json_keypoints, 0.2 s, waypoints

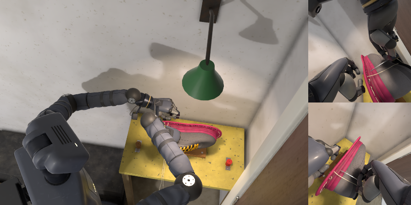R 513 69 209, -2 14 -99, 77 -63 -10, 0, tips 17 39 106, 20 51 108, 7 45 63, -10 43 56, -22 41 51. L 586 152 209, 39 -39 -83, -65 53 -55, 5, tips 17 -33 107, 18 -62 108, 7 -43 74, -10 -40 66, -21 -39 60. Base. Camera 119 -448 1487, 28 47 -83, 87 -50 1
{"right": {"points": [515.0, 52.3, 327.6, 505.3, 75.6, 209.9, 520.7, 63.0, 207.8], "thumb": [17.1, 39.2, 106.4], "index": [19.6, 50.5, 108.3], "middle": [6.8, 45.1, 63.2], "ring": [-10.1, 43.1, 56.3], "little": [-22.2, 41.3, 51.4]}, "left": {"points": [539.9, 198.9, 309.4, 578.0, 158.4, 202.3, 594.2, 145.1, 216.1], "thumb": [17.4, -32.5, 106.5], "index": [18.0, -61.9, 108.3], "middle": [6.7, -43.3, 73.7], "ring": [-9.9, -40.1, 65.7], "little": [-21.5, -38.8, 59.6]}, "base": [0.0, 0.0, 0.000]}

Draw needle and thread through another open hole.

{"right": {"points": [518.0, 56.9, 327.5, 509.2, 80.7, 209.7, 524.3, 67.1, 207.6], "thumb": [19.1, 50.6, 99.4], "index": [21.7, 38.6, 99.4], "middle": [6.9, 45.1, 63.1], "ring": [-10.2, 43.2, 56.3], "little": [-21.5, 41.5, 52.1]}, "left": {"points": [539.9, 198.8, 309.4, 578.1, 158.3, 202.4, 594.2, 145.0, 216.0], "thumb": [17.4, -31.9, 106.8], "index": [18.0, -62.0, 108.2], "middle": [6.6, -43.9, 73.5], "ring": [-9.9, -40.1, 65.1], "little": [-21.0, -38.9, 59.3]}}
